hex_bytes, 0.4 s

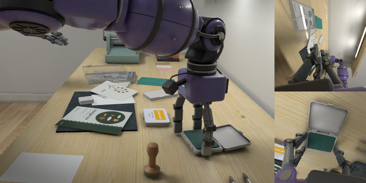R 148 316 554, 3 100 1, 20 0 -98, 97. L -279 152 972, 88 45 -11, 47 -88 13, 5. Camera 337, 0 34 94, 100 -1 0

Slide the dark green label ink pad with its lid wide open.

9A086984A7F77FD8EB1F1800800800800800800F25
